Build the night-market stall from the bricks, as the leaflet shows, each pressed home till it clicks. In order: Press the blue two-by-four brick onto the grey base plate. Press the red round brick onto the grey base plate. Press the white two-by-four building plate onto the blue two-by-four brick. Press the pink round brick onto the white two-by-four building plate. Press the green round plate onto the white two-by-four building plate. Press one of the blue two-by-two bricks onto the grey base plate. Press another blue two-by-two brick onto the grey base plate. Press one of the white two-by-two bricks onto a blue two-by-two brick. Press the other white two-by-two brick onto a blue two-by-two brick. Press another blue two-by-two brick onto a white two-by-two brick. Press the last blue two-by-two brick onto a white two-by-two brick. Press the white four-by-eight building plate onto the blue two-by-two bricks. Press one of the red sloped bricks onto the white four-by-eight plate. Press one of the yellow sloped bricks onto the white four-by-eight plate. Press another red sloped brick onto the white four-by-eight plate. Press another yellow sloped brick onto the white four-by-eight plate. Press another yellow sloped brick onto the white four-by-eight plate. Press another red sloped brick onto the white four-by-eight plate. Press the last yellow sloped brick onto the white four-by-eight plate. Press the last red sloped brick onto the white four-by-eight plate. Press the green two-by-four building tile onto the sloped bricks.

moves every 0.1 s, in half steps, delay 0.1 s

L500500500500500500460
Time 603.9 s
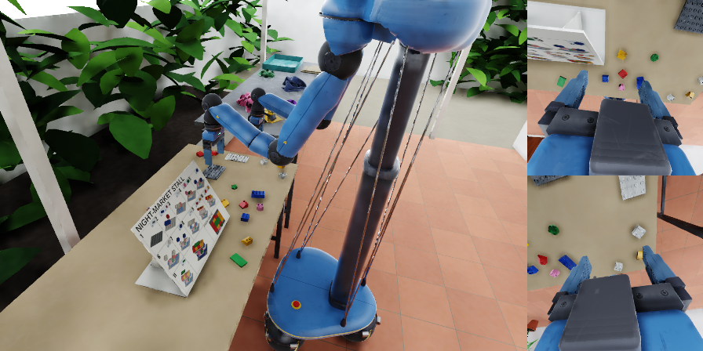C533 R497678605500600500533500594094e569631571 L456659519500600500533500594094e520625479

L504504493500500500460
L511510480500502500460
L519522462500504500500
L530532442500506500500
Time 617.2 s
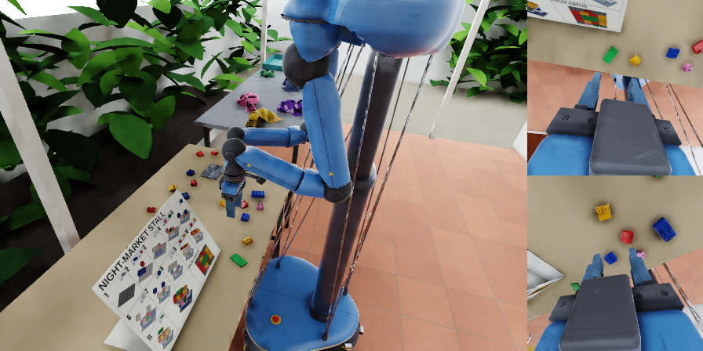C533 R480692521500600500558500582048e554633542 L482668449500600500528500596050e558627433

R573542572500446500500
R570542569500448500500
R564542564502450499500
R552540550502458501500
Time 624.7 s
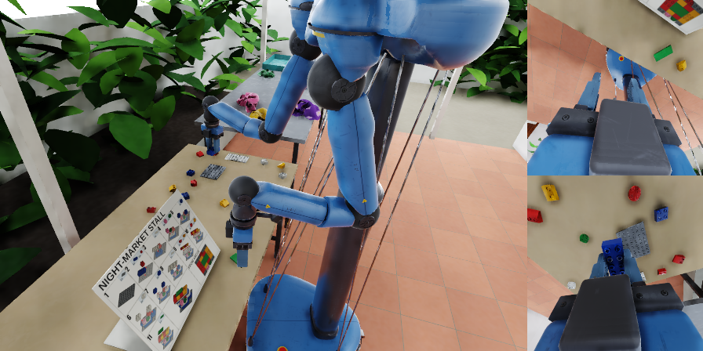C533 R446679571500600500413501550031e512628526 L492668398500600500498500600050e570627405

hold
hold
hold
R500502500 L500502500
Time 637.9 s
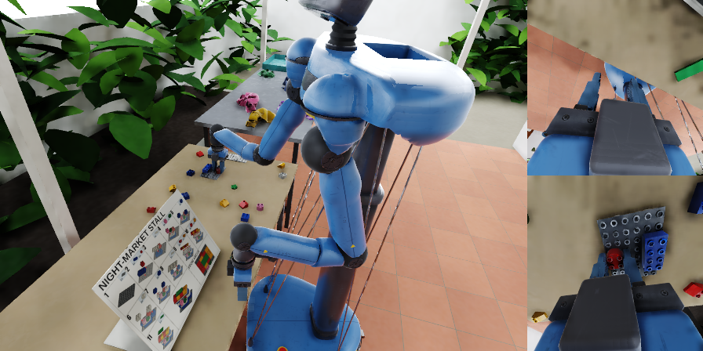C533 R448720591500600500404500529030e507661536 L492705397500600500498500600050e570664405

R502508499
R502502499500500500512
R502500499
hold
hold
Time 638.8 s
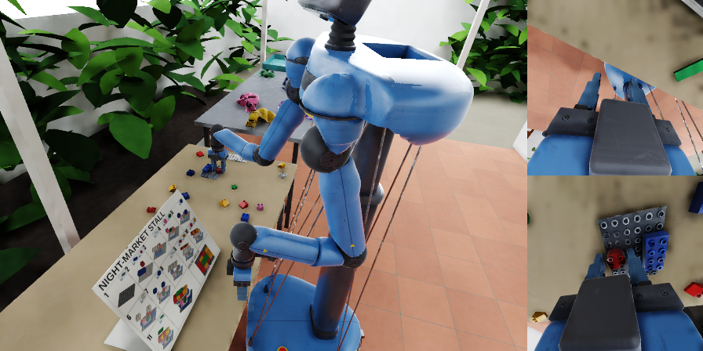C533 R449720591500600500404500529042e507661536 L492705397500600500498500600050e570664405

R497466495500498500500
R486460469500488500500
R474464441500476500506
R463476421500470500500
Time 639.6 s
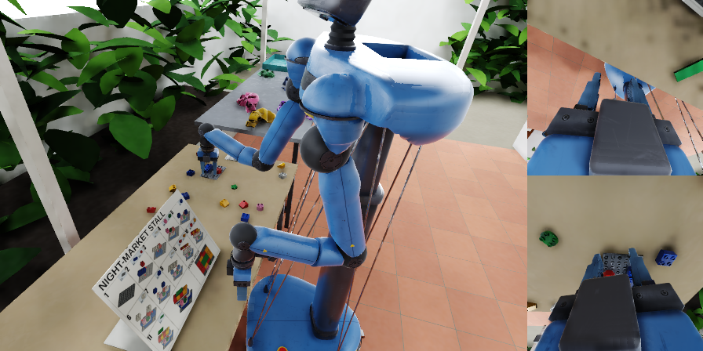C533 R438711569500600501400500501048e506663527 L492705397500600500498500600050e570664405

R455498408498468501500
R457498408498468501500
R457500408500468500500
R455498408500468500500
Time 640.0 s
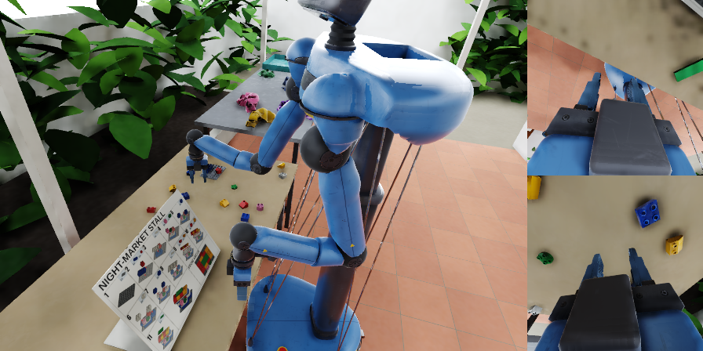C533 R429711548500600500403500477048e503663521 L492705397500600500498500600050e570664405

R455498408498468501500
R457498408499470502500
R457498408499470502500
R457496408498468501500
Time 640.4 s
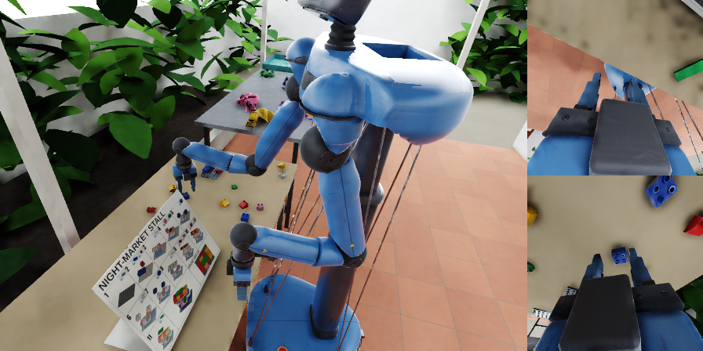C533 R419710527500600500411500454048e498662515 L492705397500600500498500600050e570664405

R455496408500468500500
R455498408500468500500
R457498408498468501500
R458500412498470501500
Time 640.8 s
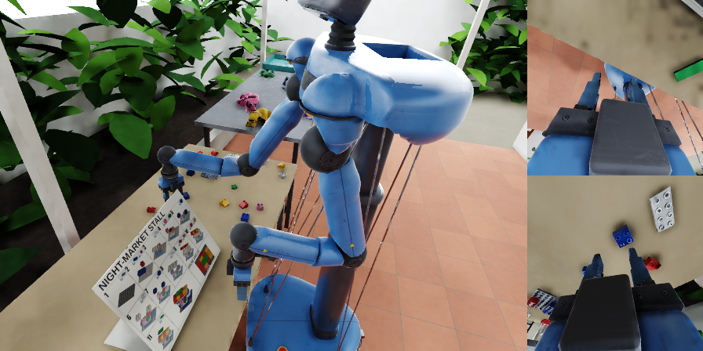C533 R410710506500600501425501433048e489657508 L492705397500600500498500600050e570664405

R462504417500472500500
R468510432500476500500
R477514450499482502500
R487516472499490502500
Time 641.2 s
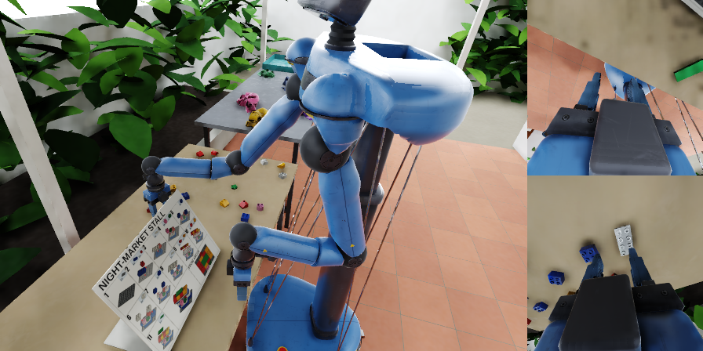C533 R402711488501600501441501419048e480651501 L492705397500600500498500600050e570664405

R495516489
R499510498
hold
hold
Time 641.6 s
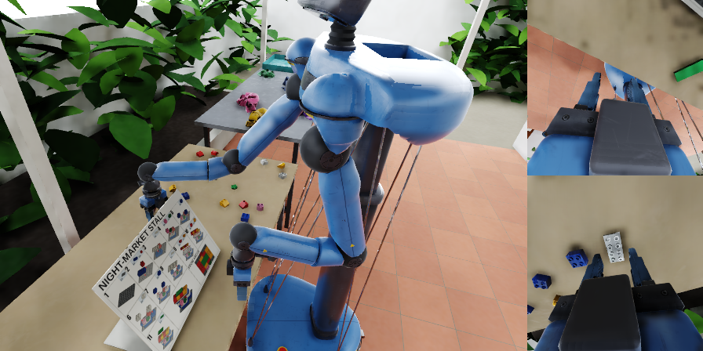C533 R400715484500600500445500416048e478649499 L492705397500600500498500600050e570664405

hold
R501518502
R501536502500498500500
R501536502
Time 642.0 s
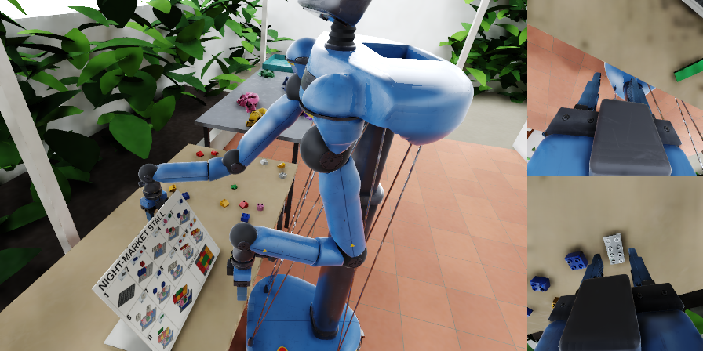C533 R400718484500600500445500416048e478649499 L492705397500600500498500600050e570664405

R500528500
R500518500
R500510500
hold
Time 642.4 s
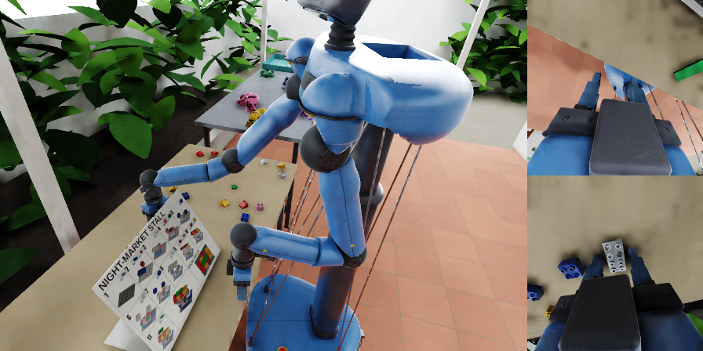C533 R400723485500600500446500416048e477648499 L492705397500600500498500600050e570664405

hold
R500500500500500500460
R500500500499500498460
R500498500500500500460
R500498500500500500460
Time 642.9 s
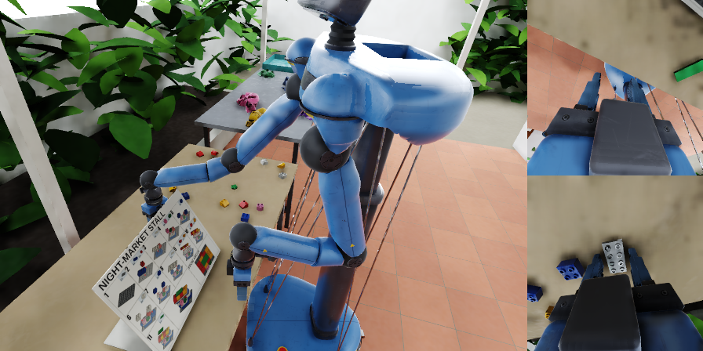C533 R400724485500600500446500416044e476648499 L492705397500600500498500600050e570664405

R502500499500500500469
R500500500
hold
hold
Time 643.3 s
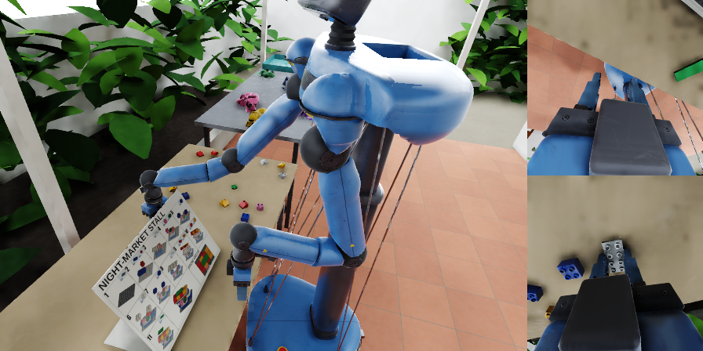C533 R400723485500600500446500416031e477648499 L492705397500600500498500600050e570664405

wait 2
R501484504500504500500
R505466513500508500500
R519460541500518500500
R534462568500526500500
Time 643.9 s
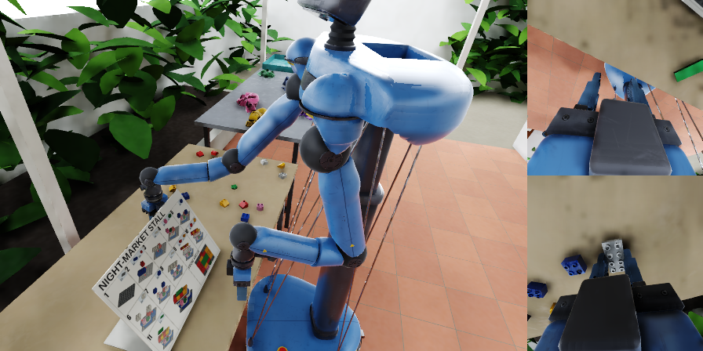C533 R400720486500600500443500418031e478649500 L492705397500600500498500600050e570664405

R539468587499530498500
R539476595499532498500
R536484598500534500500
R534490599502534499500
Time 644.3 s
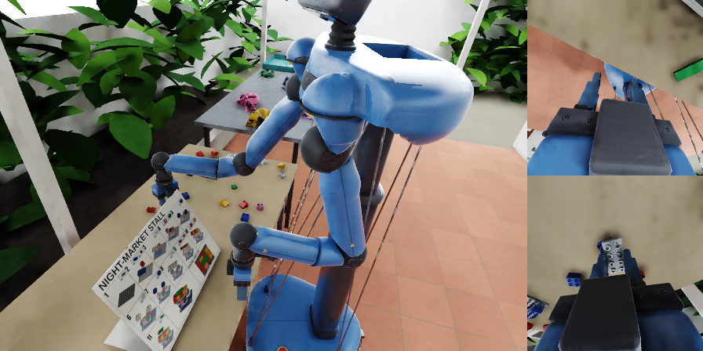C533 R407713501500600499429499430031e488656507 L492705397500600500498500600050e570664405

R531494602501532498500
R531496602501532498500
R529496602500534500500
R528496600500534500500
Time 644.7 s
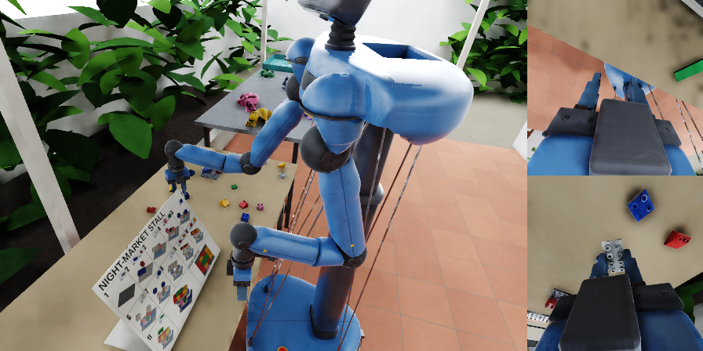C533 R415711526500600500412500453031e493659515 L492705397500600500498500600050e570664405

R528496600502532499500
R529496602502532499500
R528496600500532500500
R528496600500532500500
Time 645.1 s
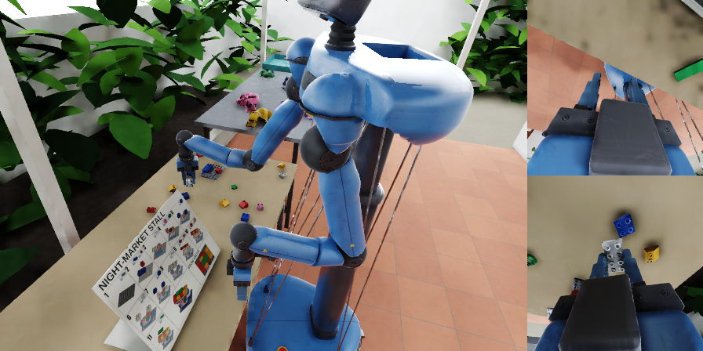C533 R420710546500600500403500474031e496660523 L492705397500600500498500600050e570664405

R529496602502532499500
R528496600502532499500
R528496598502532499500
R527498594500532500500
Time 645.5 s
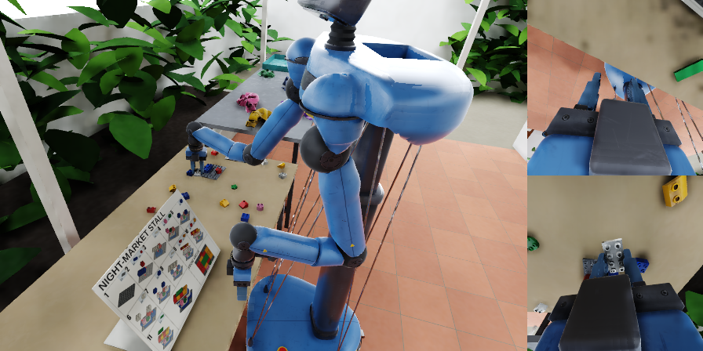C533 R427709571500600499400500502031e496658532 L492705397500600500498500600050e570664405

R524500583500528500500
R520504569502522499500
R516510554502518499500
R510514539500512500500
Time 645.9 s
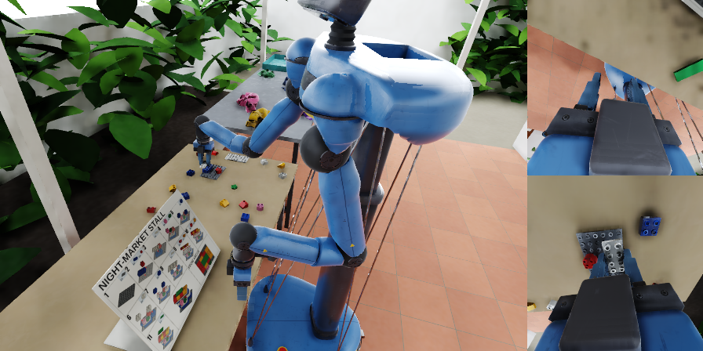C533 R432710590500600499403500523031e495654541 L492705397500600500498500600050e570664405

R507516519500506500500
R502512508
R501508502
hold
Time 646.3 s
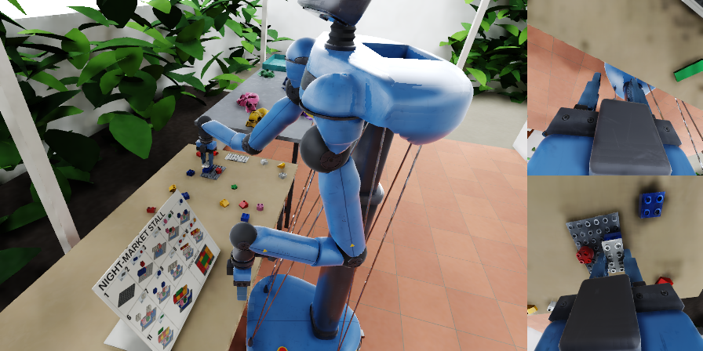C533 R433713595500600499404500529031e494653544 L492705397500600500498500600050e570664405

hold
R499506498
R499514498
R500516500
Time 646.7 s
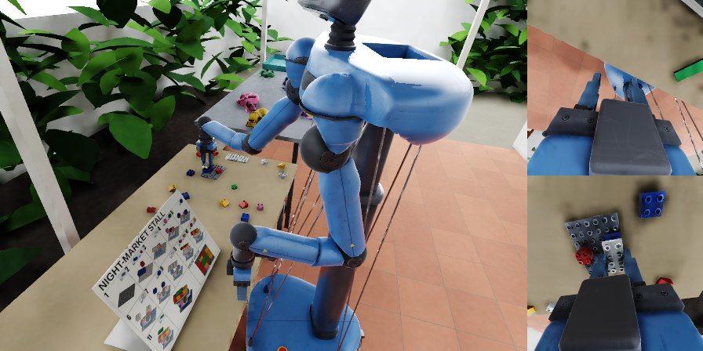C533 R433714596500600500404500529031e494652544 L492705397500600500498500600050e570664405

R500514500
R500520500
R502530499
R502532499
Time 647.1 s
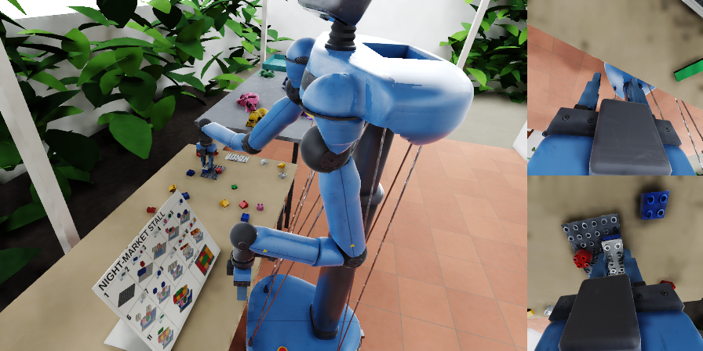C533 R433716596500600500404500529031e494652545 L492705397500600500498500600050e570664405

R502528499499502498500
hold
hold
R502514499
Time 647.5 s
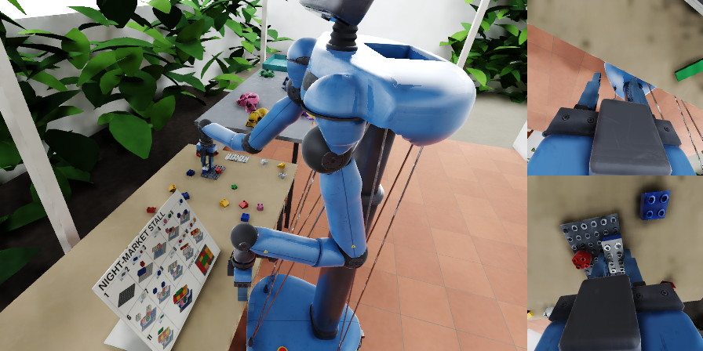C533 R433717596499600500404499529031e494652545 L493705397500600500498500600050e570664405

R502502499499500498511
R502500499
L500498500
R501500498
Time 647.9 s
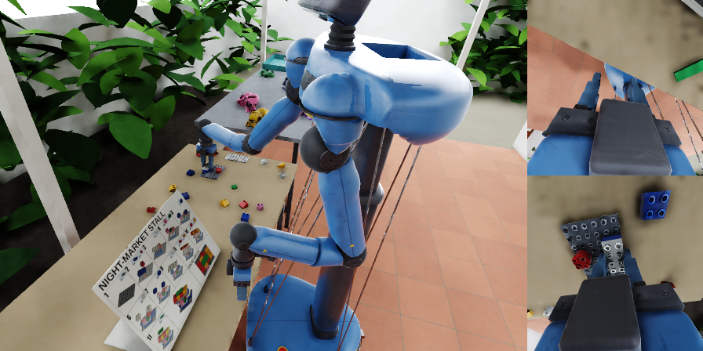C533 R433717596500600500404500529031e494653544 L492705397500600500498500600050e570664405

R499494498
R501484498500502500500
R505472495
R518472473500508500500
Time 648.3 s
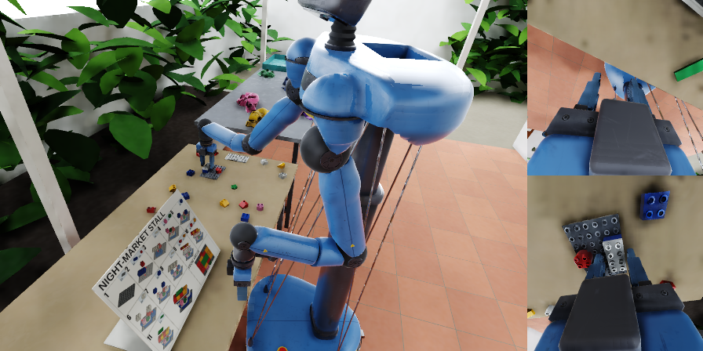C533 R433715595500600500404500530042e494653544 L492705397500600500498500600050e570664405

R533478446500516500506
R545492428499520498500
R548502423499522498500
R548508421498522501500
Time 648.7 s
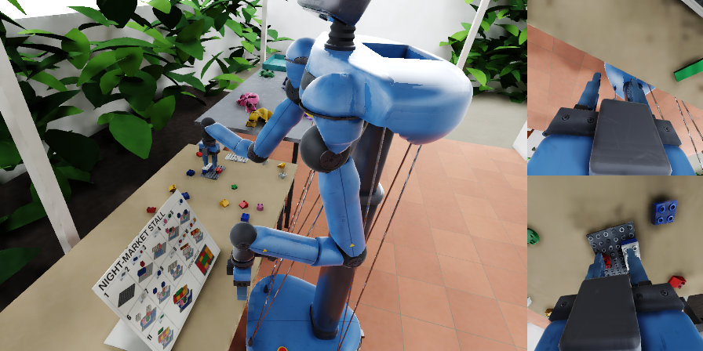C533 R440711585500600500408500539042e502660536 L492705397500600500498500600050e570664405

R548510423498522501500
R548510423499520498500
R548510423499520498500
R548510423498520501500
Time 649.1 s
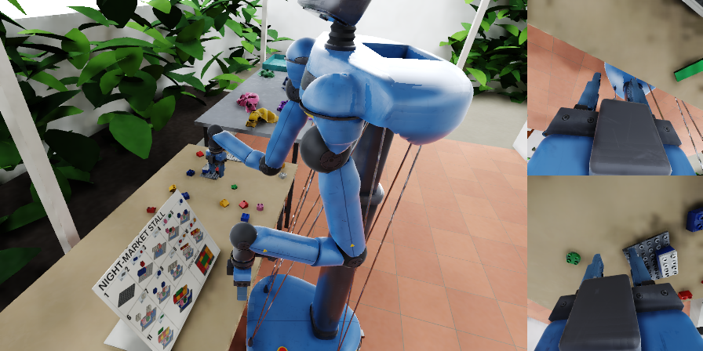C533 R451713568500600500416500554048e516667523 L492705397500600500498500600050e570664405

R545510428498520501500
R536508441500516500500
R528506456500512500500
R519504470498508499500
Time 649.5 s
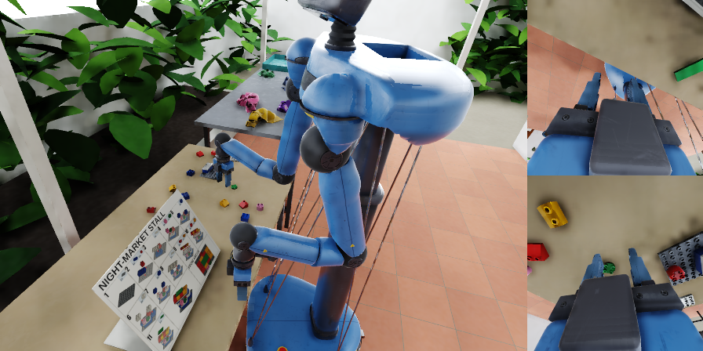C533 R460715553500600501424499565048e529670513 L492705397500600500498500600050e570664405

R512502482498504499500
R504502493500502500500
hold
hold
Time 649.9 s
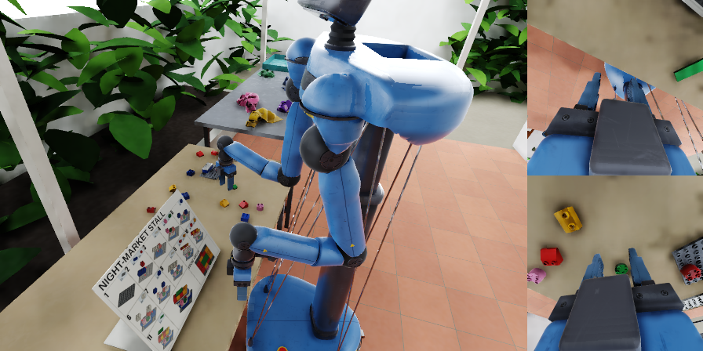C533 R463715548500600500427500569048e533670511 L492705397500600500498500600050e570664405

hold
B500500496
B502500483
B504499466
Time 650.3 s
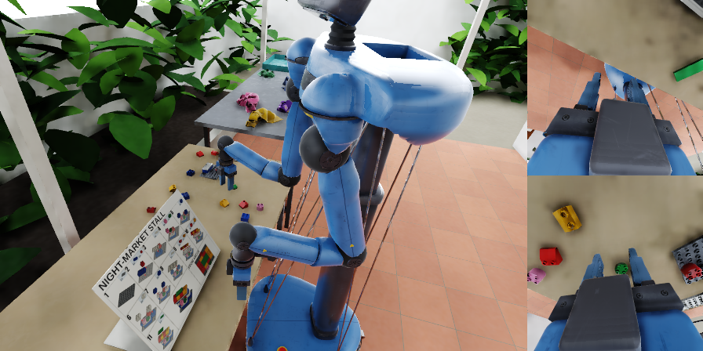C533 R464715549500600500428500569048e533670511 L492705398500600500499500600050e570664405

R500500500 B506498451
B507498442
B507498439
B507498442
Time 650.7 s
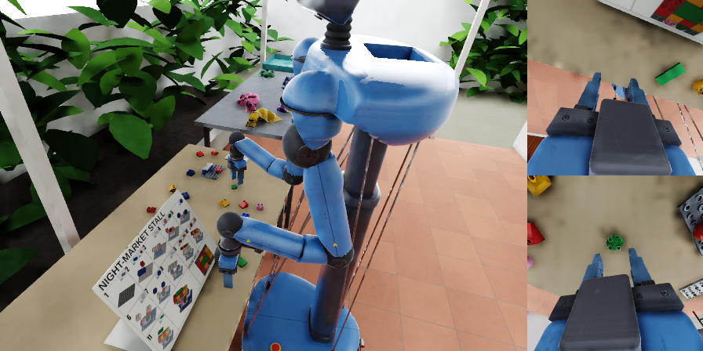C533 R477715563500600500440500580048e538670514 L480705410500600500515500599050e560664404

B506498451
B504499466
B501500484
hold
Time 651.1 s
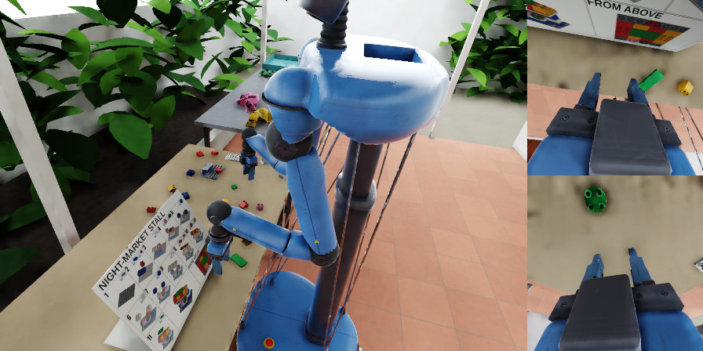C533 R489715573500600500450500587048e545670517 L473705420500600500527500596050e550664405

hold
hold
hold
hold
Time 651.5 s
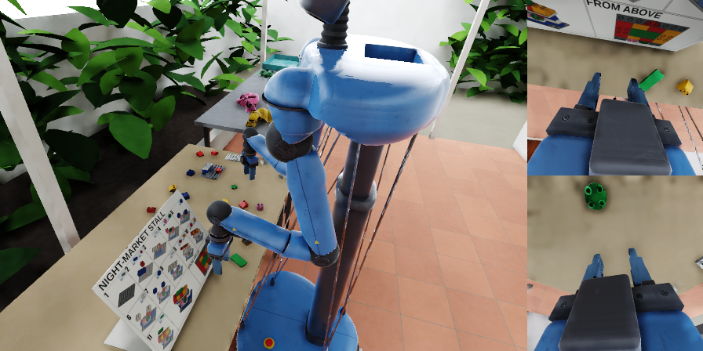C533 R490715573500600500451500587048e545670517 L473705420500600500528500596050e549664405

R504498484500504500500
R511494462500510500500
R518490435500516500500
R523488415500520500500
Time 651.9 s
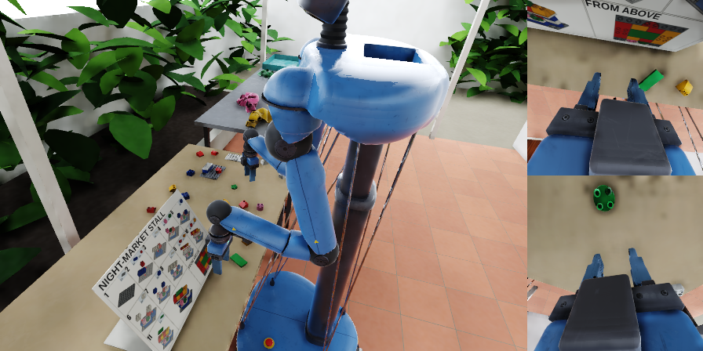C533 R491714568500600500455500589048e548670515 L473705421500600500528500596050e549664405

R525488407498524501500
R526488402498526501500
R528488402498524501500
R528488402498524501500
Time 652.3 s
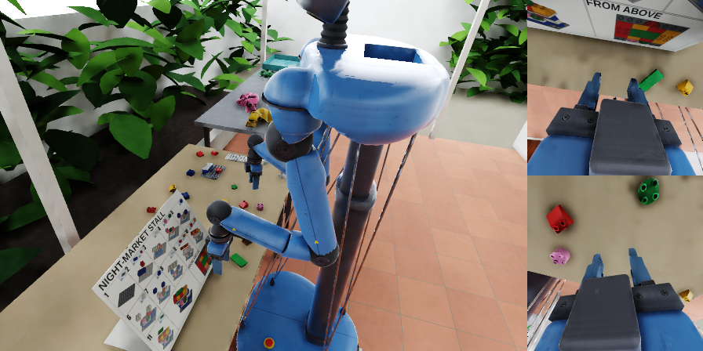C533 R497712549500600500470500595048e562668505 L473705420500600500528500596050e549664405

R526490402498524501500
R523494407498524501500
R520502425498520501500
R516510444498514499500
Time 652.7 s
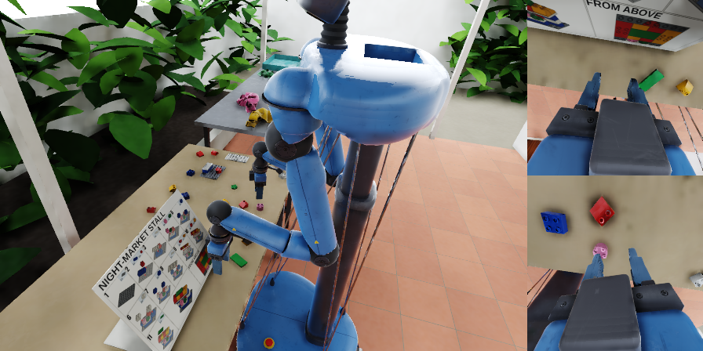C533 R503710526500600501490499599048e579664506 L473705420500600500528500596050e549664405

R508516467
R503518487498502501500
R499510496
hold
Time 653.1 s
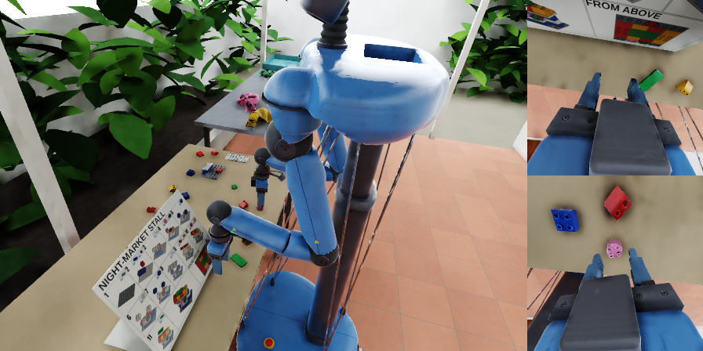C533 R505713520500600500495500600048e584662510 L473705420500600500528500596050e549664405

R500500500500500500500
R500500500
hold
R500502500
R500518500
R502532499500498500500
